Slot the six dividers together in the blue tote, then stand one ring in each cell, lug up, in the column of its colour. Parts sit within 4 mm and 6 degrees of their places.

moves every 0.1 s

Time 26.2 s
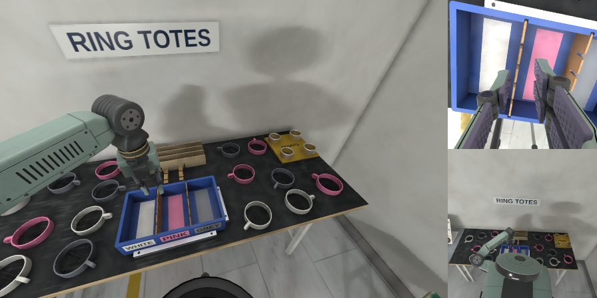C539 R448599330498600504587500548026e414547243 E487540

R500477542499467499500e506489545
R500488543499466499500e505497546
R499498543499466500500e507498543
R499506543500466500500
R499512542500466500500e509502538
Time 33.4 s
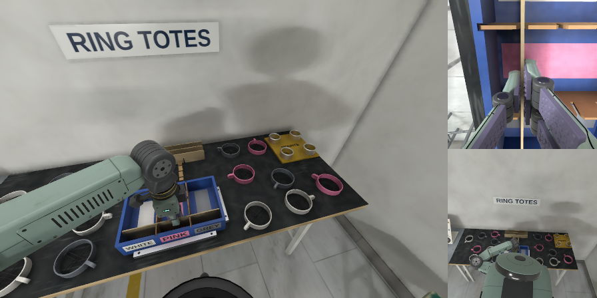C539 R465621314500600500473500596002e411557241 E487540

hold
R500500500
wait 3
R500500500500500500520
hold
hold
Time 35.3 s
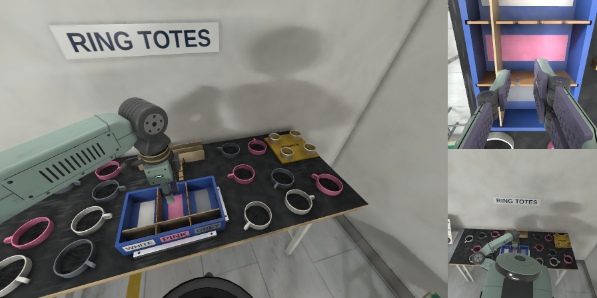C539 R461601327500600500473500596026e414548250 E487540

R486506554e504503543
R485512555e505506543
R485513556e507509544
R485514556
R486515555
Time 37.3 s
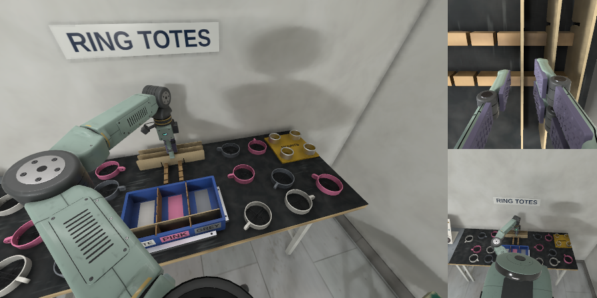C539 R445617387500600500473500596026e426560298 E487540

R500514500
R500509500
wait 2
R500500500
hold
R500500500500500500474
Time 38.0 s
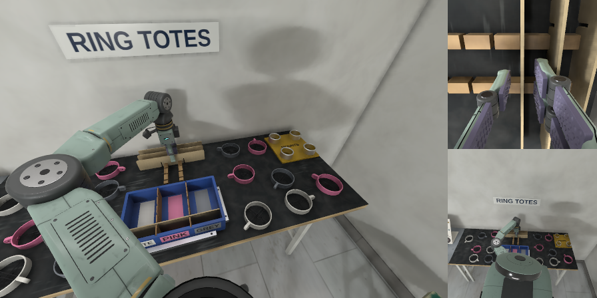C539 R445622387500600500473500596026e426562298 E487540

hold
hold
hold
hold
hold
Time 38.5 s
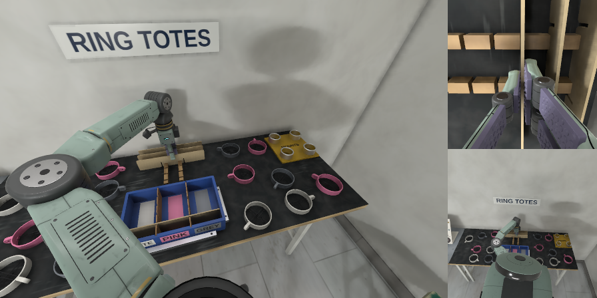C539 R445622386500600500473500596003e426562298 E487540

hold
hold
R500497500
R500489500
R501478498
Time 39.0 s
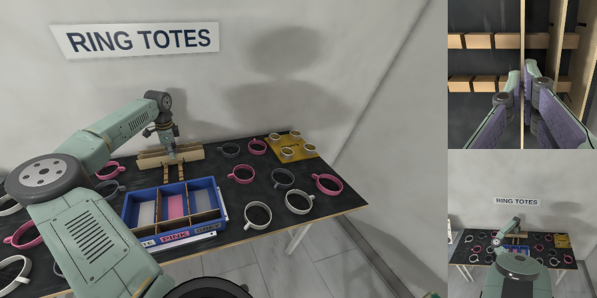C539 R445621386500600500473500596002e426561298 E487540

R502466494
R504461485
R507464471e491483478
R511470459500500499500
R513478451
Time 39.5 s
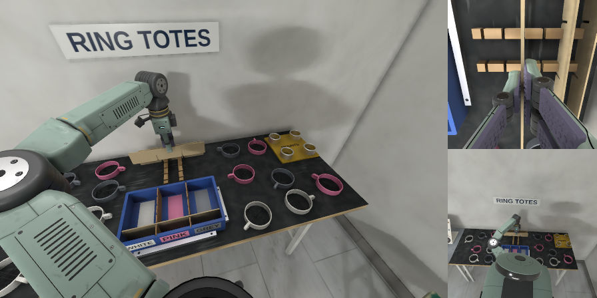C539 R448602375500600501473499596002e423552288 E487540

R514482447499500498500
R515486445
R514487446499500498500
R514488446e490495458
R515490446499500498500e491498457
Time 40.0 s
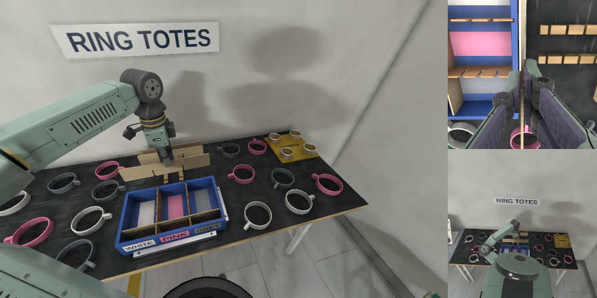C539 R456594346502600502473499596002e416546264 E487540

R515493446e493500458
R514500450499500498500
R511510461
R507517473
R504517486
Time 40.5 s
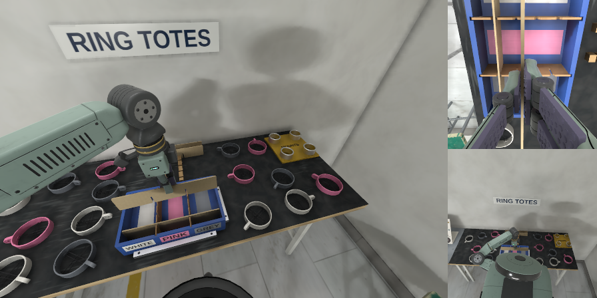C539 R463596323504600502474499596002e414547246 E487540

R502513495
R501507499
R500502500
hold
hold
R500507500
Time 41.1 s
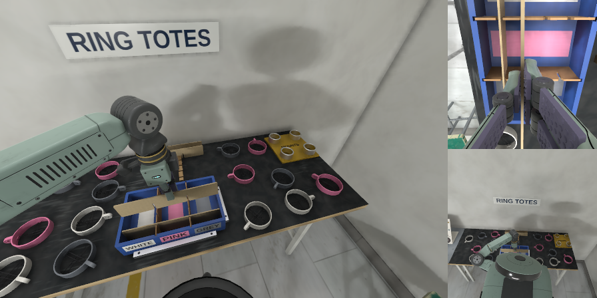C539 R463600322504600501473500596002e413549245 E487540

R499515501
R499516501
R499513500
R498509499
R496506499
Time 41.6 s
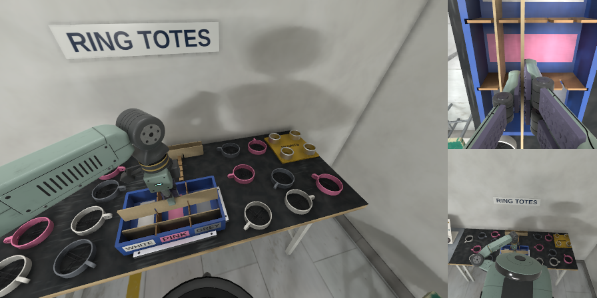C539 R463607322504600501473500596002e412552245 E487540

R497506499500500501500
R500508500500500502500
R502512500499500503500
R502517501499500503500e499503509
R502524501e497510506
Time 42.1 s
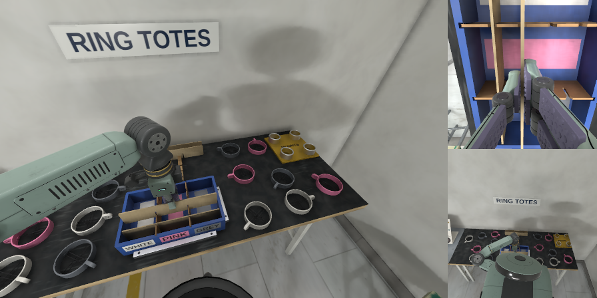C539 R462612322500600500474500596002e412552247 E487540

R501527500e497511503
R500521500e497510501
R500513500
R500506500
hold
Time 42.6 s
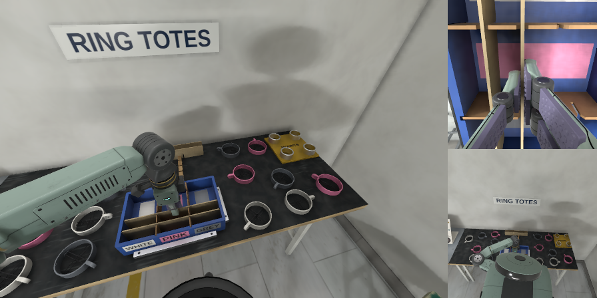C539 R463621322500600500473500596002e411556248 E487540

hold
R500500500
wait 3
R500500500500500500520
hold
hold
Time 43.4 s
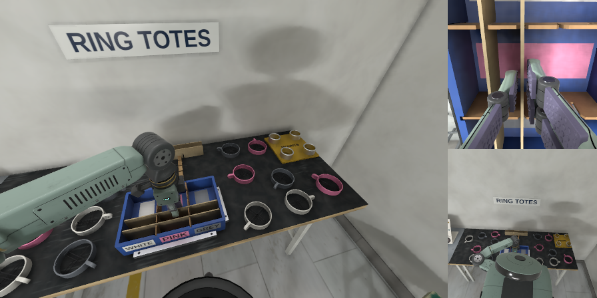C539 R463621322500600500473500596014e411556248 E487540

hold
hold
hold
R500497500
R500488500
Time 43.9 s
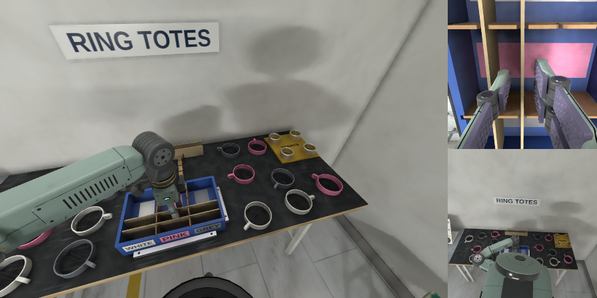C539 R463620322500600500473500596026e411556248 E487540

R499476502
R498462506
R496457516
R492465532
R488479545e506493537
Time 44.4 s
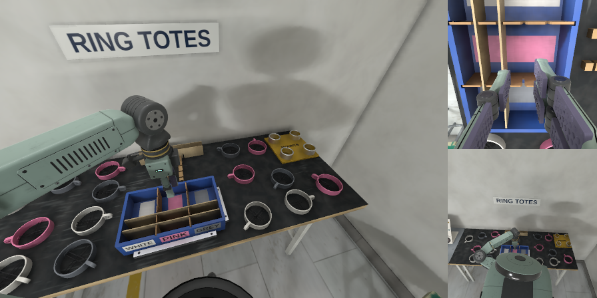C539 R460603329500600500473500596026e414548252 E487540

R487496552e506501544
R486507555e507504544
R485512556e508508544
R485513555e509511542
R486514555
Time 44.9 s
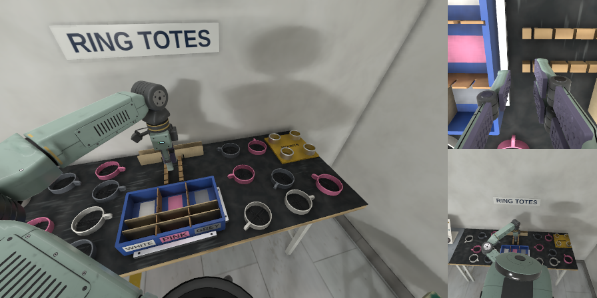C539 R452606361501600499474501596026e417551275 E487540

R486514554
R485514555
R485514554
R487514550
R490511540
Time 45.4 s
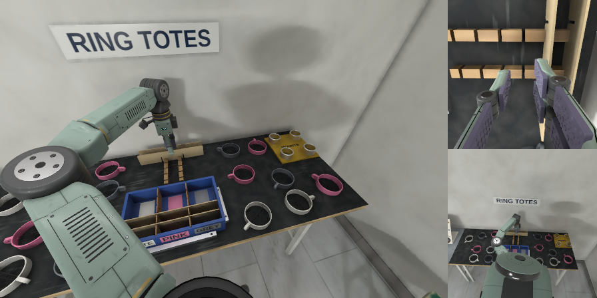C539 R445612388501600499473501596026e427557298 E487540

R492508528
R494505517
R497503508
hold
hold
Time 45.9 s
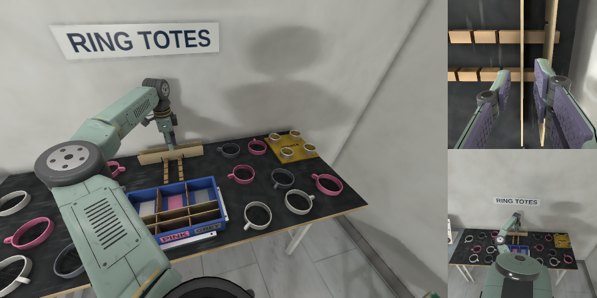C539 R442614395500600500473500596026e432559305 E487540

R500505500
R500511500
R500516500
R500517500
R500513500
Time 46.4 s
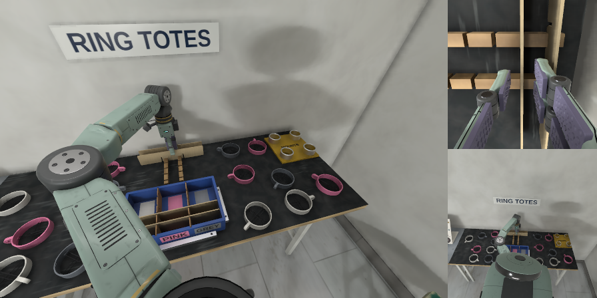C539 R443620395500600500474500596026e431562305 E487540

R500510500
R500505500
hold
hold
R500500500500500500474
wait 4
